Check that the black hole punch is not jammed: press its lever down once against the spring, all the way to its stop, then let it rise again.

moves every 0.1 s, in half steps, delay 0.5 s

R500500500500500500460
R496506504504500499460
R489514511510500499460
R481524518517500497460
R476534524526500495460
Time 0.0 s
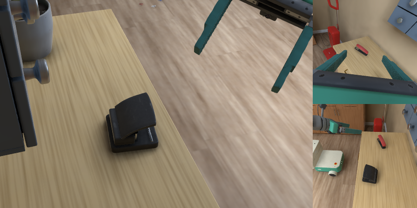C540 R538597392452550428413480545128e644624423

R471540531531500495460
R466544536534500495460
R464546538535500493482
R464546538535500493500e483464514
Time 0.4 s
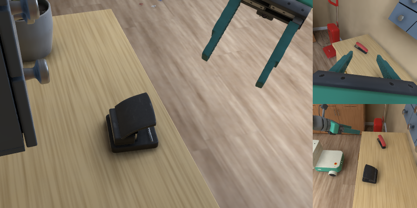C540 R537598393452553430413479544087e643623423

R466546539537500495500e484466513
R466544539537500495500e482470510
R464544538537502495500e477472505
R466544539537502495500e477474503
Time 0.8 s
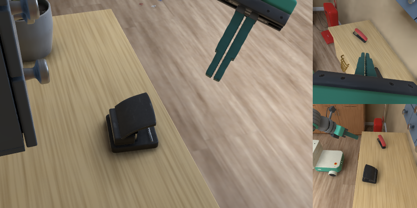C540 R531607399455569443412474539004e639617426

R466542539537500495500e477474503
R466542539535500493500
R464542541535500493500
R464540541535500496500
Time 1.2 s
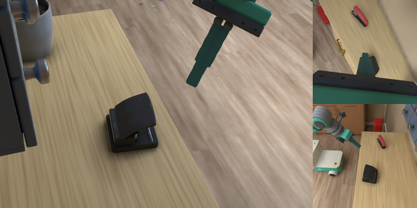C540 R522618409459585467410468530000e634609429

R469536536533500496500
R473532532530502496500e477482497
R479524524523500497500
R486514517516500499500
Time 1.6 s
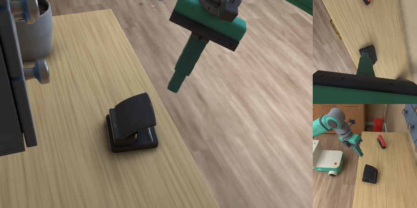C540 R515628418464593491408466521000e629603429

R493508510510500499500
hold
hold
R497502500
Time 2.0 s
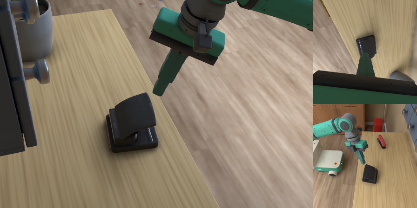C540 R508636426467594513407466512000e623600428

R483518505
R470534510
R470546510
R480548508
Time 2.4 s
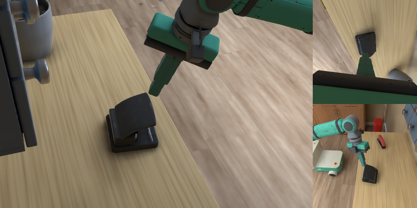C540 R507637427468593518407466510000e621599428

R490542504e499514493
R503532506e508510500
R508526503
R508530500
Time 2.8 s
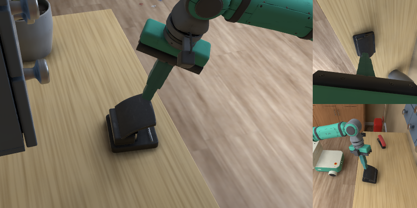C540 R502643429468593518406466510000e619600426

R504532499
R503534497
R501534496
R500534494499500499500
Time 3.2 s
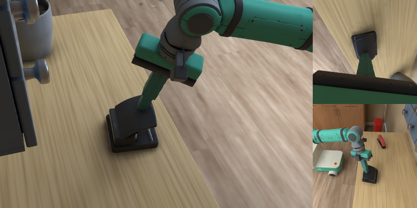C540 R501651430468593518407466511000e618603424

R501532496
R499532496
hold
hold
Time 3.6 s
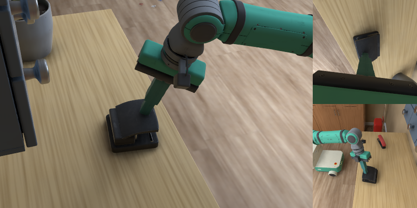C540 R502654431468593518407465510000e620605424

R500536497
R500538497
R500540497
hold
